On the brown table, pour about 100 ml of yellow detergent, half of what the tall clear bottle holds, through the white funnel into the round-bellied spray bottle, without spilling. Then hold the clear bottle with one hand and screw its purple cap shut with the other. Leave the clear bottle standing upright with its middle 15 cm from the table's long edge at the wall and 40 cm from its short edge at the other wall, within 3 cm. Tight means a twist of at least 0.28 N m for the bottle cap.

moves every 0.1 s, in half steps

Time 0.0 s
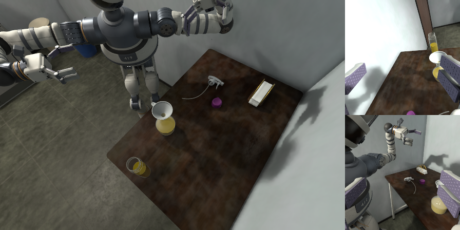C563 R410593362594507534534503406120e314599395 L523581377487529405412540524120e559623445

hold
R507512488500504500500
R517528466501512502500
R527548444501522502500
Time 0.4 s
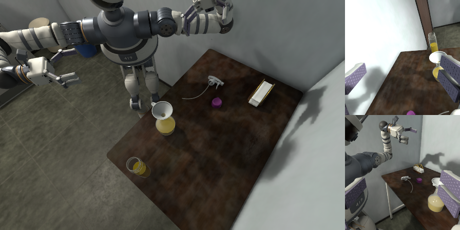C563 R412597358595507529529503404120e314599393 L523581377487529405412540524120e559623445

R536564425499530504500
R540572415499534504500
R541574413499534504500
R543576412499536504500
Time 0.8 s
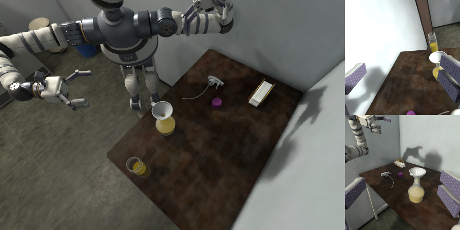C563 R419609343599509511510503401120e318600387 L523581377487529405412540524120e559623445

R541576413499536504500
R541576411499536504500
R541576411499536504500
R541576411499536504500
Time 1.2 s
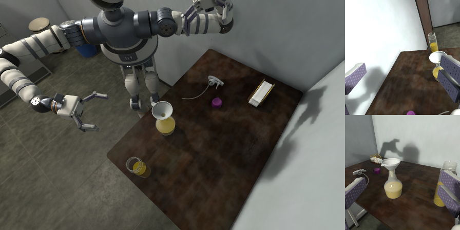C563 R429627323598512485485503401120e324605378 L523581377487529405412540524120e559623445

R541576413500538506500
R541576413500538506500
R541576411499538504500
R539576412499536504500
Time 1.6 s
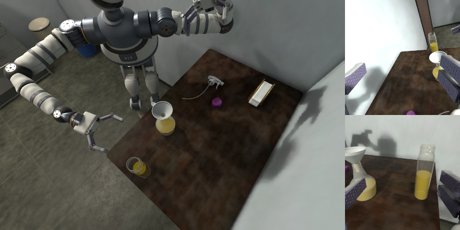C563 R438642305591515462461502408120e333616369 L523581377487529405412540524120e559623445

R537574414499536504500
R536566423499534502500
R529556435499528502500
R517536458499520502500
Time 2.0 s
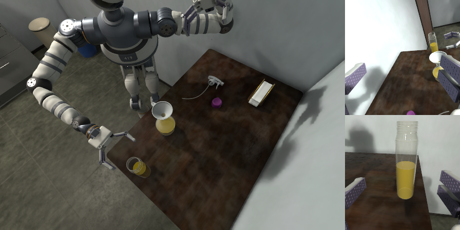C563 R445655290582517445444500417120e345631364 L523581377487529405412540524120e559623445

R506516479
hold
hold
R502502499500502500478
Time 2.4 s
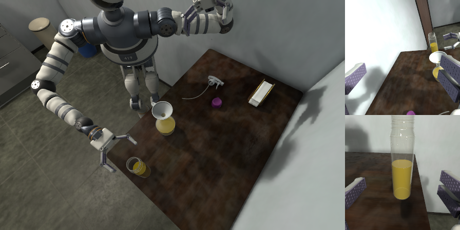C563 R445656289580517443442500419120e348634364 L523581377487529405412540524120e559623445

R516512489
R534520480
R547524469
R551524466
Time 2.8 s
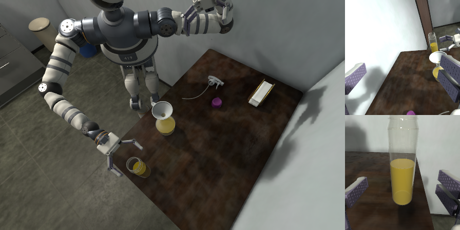C563 R452660284580517443442500419107e355636362 L523581377487529405412540524120e559623445

R547518468
R542510471
R534504475
R527504479
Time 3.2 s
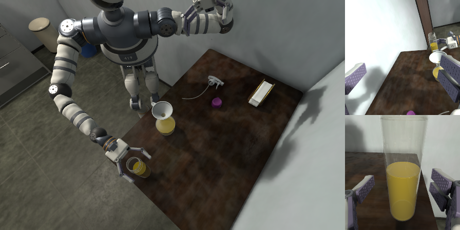C563 R461662279580517443442500419098e367636359 L523581377487529405412540524120e559623445

R515502487
R505500496
hold
R500500500500500500460
R500500500500500500460
R500500500500500500460
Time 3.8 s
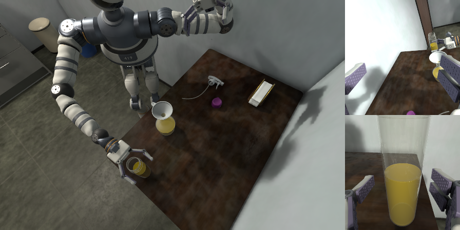C563 R462662278580517442441500419098e370636358 L523581377487529405412540524120e559623445

hold
hold
hold
R500500500500500500460
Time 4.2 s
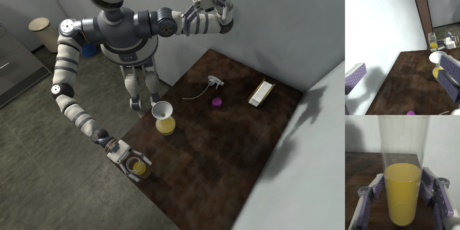C563 R462662278580517442441500419058e370636358 L523581377487529405412540524120e559623445

R500500500500500500460
R500500500500500500460
R500500500500500500460
R500500500500500500460
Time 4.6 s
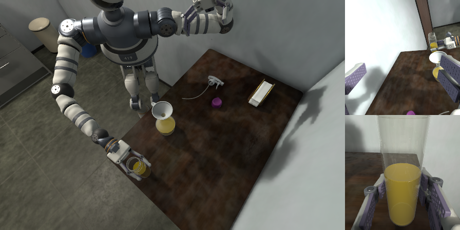C563 R462662278580517442441500419051e370636358 L523581377487529405412540524120e559623445

R500500500500500500460
R500496500500500500490
R501480502500500500490
R501460502498500501490
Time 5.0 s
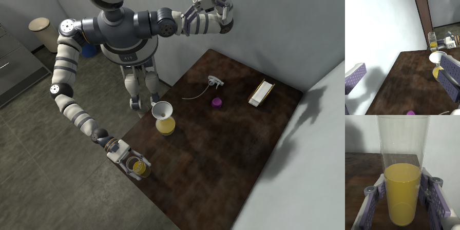C563 R462660278580517442441500419051e370635358 L523581377487529405412540524120e559623445

R501450510493500504500
R504454522486498508500
R506462527479496514500
R505472530474496518500
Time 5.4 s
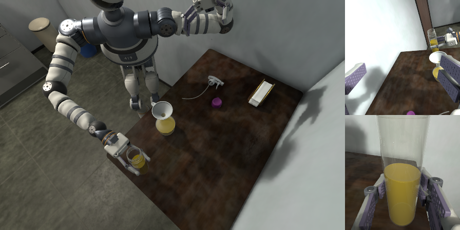C563 R462651282579517441443486419051e365631358 L523581377487529405412540524120e559623445

R505478532470496519500
R506480534470496519500e482498503
R506480536470496519500e484492503
R506480536472496519500e484490501
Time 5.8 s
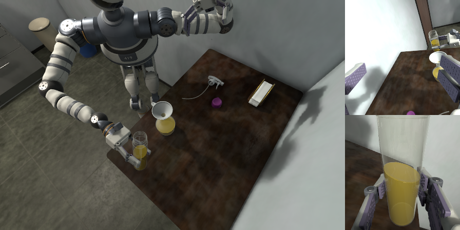C563 R463647289578515439448462424051e361630358 L523580377487529405412540524120e559623445

R506482536470496519500e487490500
R506484536470498519500e487488500
R506478536470498519500e492484500
R506482534473496521500e492482500
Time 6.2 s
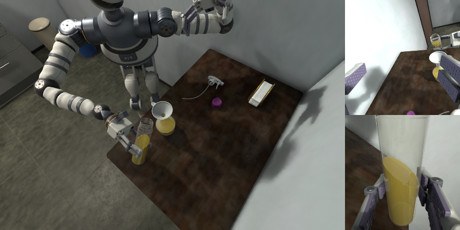C563 R464644297577513437456439434051e358628359 L523580377487529405412540524120e559623445

R506482527476496517500e493484498
R504488522483498513500e497486497
R504494513490498507500e498492499
R501492504
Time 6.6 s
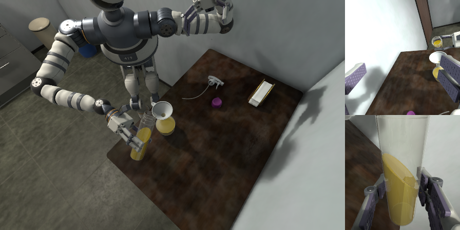C563 R465641301577512437462429440051e357625358 L523580377487529405412540524120e559623445

hold
hold
hold
R501494502493500504500
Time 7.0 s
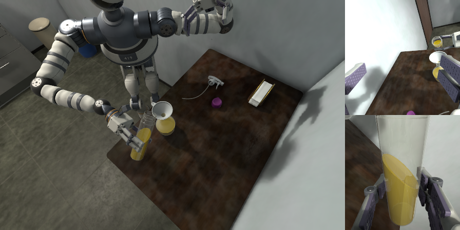C563 R465641301577512437462429440051e357625358 L523581377487529405412540524120e559623445

R501486502484500509500
R503480503477500515500
R503476503474500518500
R503472503472500519500
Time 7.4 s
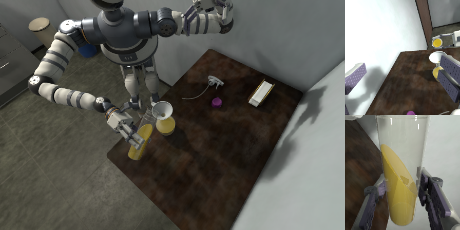C563 R465637301575510435471417453051e358622358 L523581377487529405412540524120e559623445

R501472504470500519500
R501472502470500519500
R501474502472500519500
R500474500473500516500
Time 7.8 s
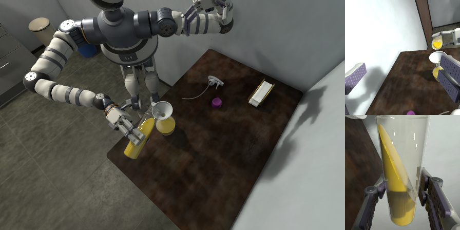C563 R466632302574506433483406472051e359616357 L523581377487529405412540524120e559623445

R500474500475500516500
R499476498477500515500
R499478498479500512500
R500486500486500508500
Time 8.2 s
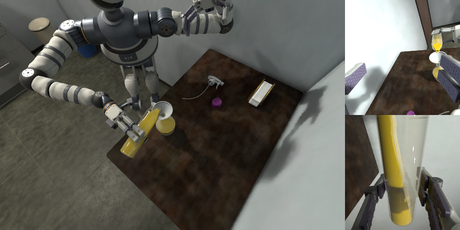C563 R466627301574503433492401487051e359612357 L523581377487529405412540524120e559623445

R500492500493500504500
hold
R500498500498500501500
hold
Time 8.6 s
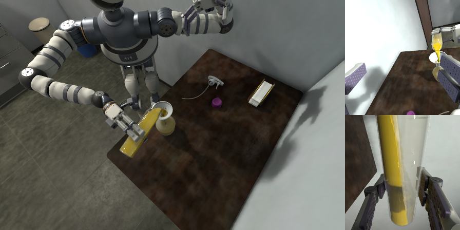C563 R466627301574502433493401490051e359611357 L523581377487529405412540524120e559623445

R501498502498500501500
hold
R500498500499500502500
R500498500
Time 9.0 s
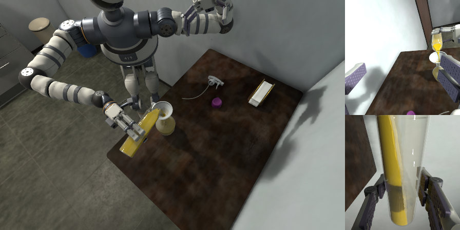C563 R466627301574502433494401491051e359611357 L523581377487529405412540524120e559623445

R500496500498500501500
R500496500498500501500
hold
R500498500498500501500
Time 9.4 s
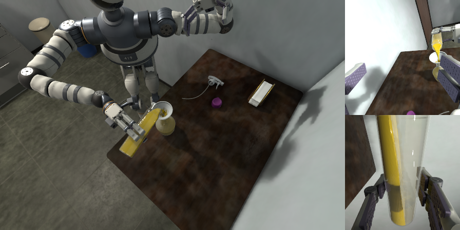C563 R466626301574502433495400492051e359610357 L523581377487529405412540524120e559623445

R500498500
R500498500498500501500
hold
R500498500499500502500
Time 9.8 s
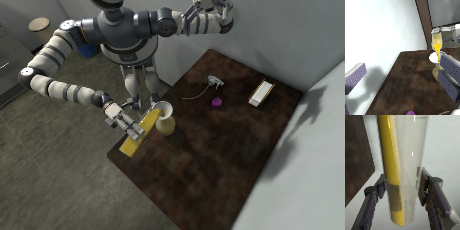C563 R466626301574501433495400493051e359610357 L523581377487529405412540524120e559623445

R501496502
R501496502498500501500
R500498500498500501500
R500500500498500501500
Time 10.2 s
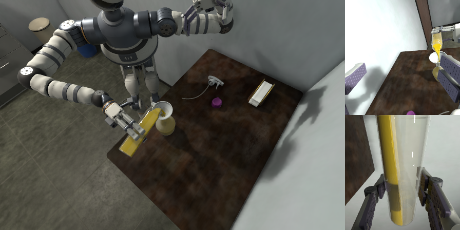C563 R466625301574501433496400494051e359610357 L523581377487529405412540524120e559623445

R500498500
R500498500498500501500
R500496500
R500498500499500502500
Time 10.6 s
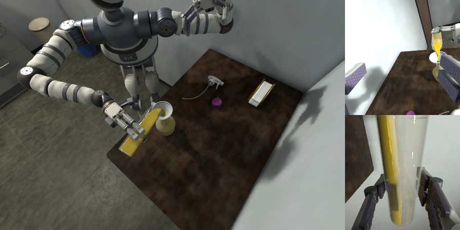C563 R466625302574501433497400495051e359610357 L523581377487529405412540524120e559623445

R501498502
R501498502498500501500
R500496500498500501500
R500496500498500501500
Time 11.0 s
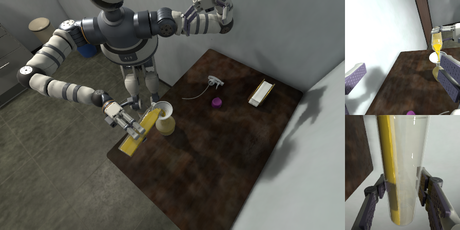C563 R466624302574501433498400496051e359609357 L523581377487529405412540524120e559623445

R500500500500500500500
R500514500512500492500
R499526498527500484500
R499534498533500478500
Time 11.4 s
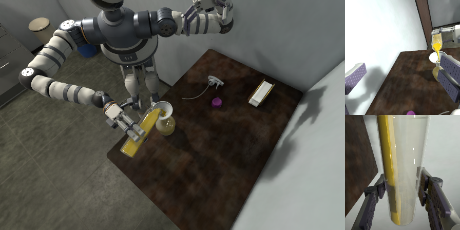C563 R466628301574503433491402485051e359611357 L523581377487529405412540524120e559623445

R501532502533500478500
R501532504533500478500
R501528502530500481500
R500520500519500488500
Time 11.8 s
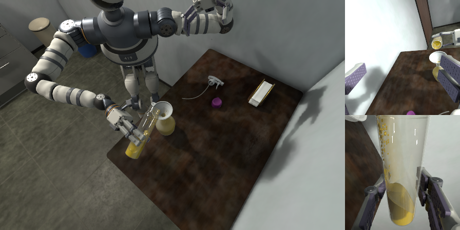C563 R466634302575508434477410463051e359618357 L523581377487529405412540524120e559623445

hold
hold
hold
hold
